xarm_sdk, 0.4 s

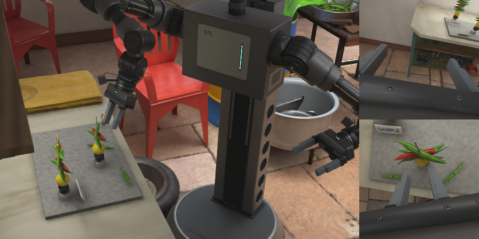R 558 -161 172, 45 -11 -89, -24 -97 0, 34. L 397 458 195, 80 -52 -30, -55 -83 -5, 110. Camera 1588 829 1040, -70 -49 -52, -58 81 2
right.set_servo_cartesian([558.4, -160.8, 171.8, -179.9, -27.6, -14.1])
right.set_gripper_position(266)
left.set_servo_cartesian([396.8, 458.1, 195.5, -171.3, -72.4, -41.9])
left.set_gripper_position(850)

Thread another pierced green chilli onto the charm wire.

right.set_servo_cartesian([558.2, -141.2, 146.8, -179.9, -23.1, -31.6])
left.set_servo_cartesian([396.6, 458.5, 195.3, -171.3, -72.5, -41.8])
